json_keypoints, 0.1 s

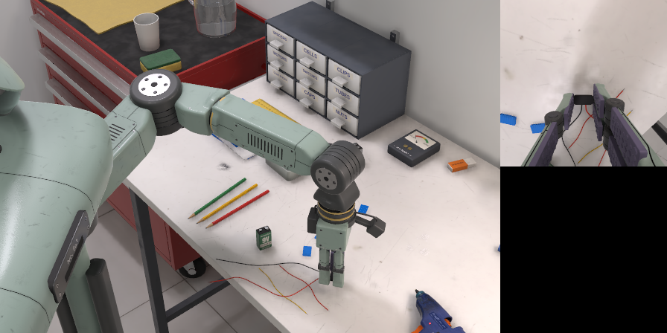R 398 -480 44, 0 0 -100, -99 16 -1, 24. Camera -553 -476 1061, 77 11 -63, 12 -99 -4
{"arm": {"points": [397.8, -480.0, 163.7, 420.3, -484.0, 43.8, 376.4, -476.9, 43.6]}}

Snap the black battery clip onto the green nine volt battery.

{"arm": {"points": [400.9, -476.1, 195.7, 419.1, -479.9, 75.8, 383.9, -473.2, 75.6]}}
